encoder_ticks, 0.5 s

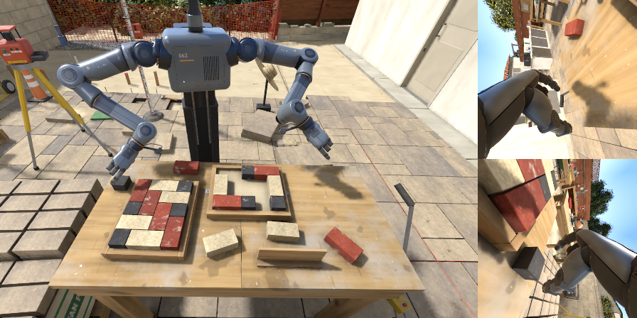R joints 18 81 -70 129 -1 -97 84, 393 -406 85, -15 -65 -75, 93 -35 12, 51, tips 17 1 124, 28 92 125, 6 43 75, -13 40 67. L joints 24 84 -50 119 17 -80 54, 521 459 177, -11 66 -74, -99 -17 -1, 50, tips 17 -1 123, 28 -92 125, 6 -44 74, -13 -40 67. Torso joints 758. Base. Camera 1111 -86 759, -70 21 -68, 24 97 4
2251,2970,1250,3519,2037,943,3006,51,17,1,124,28,92,125,6,43,75,-13,40,67,2317,3008,1478,3404,2243,1134,2661,50,17,-1,123,28,-92,125,6,-44,74,-13,-40,67,758,0,0,2048

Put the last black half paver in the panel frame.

2243,2922,1230,3460,2011,960,3013,40,17,9,124,27,86,125,6,44,74,-13,40,66,2380,2917,1477,3354,2266,1124,2624,51,17,0,124,27,-91,125,6,-44,75,-13,-40,66,758,0,0,2048
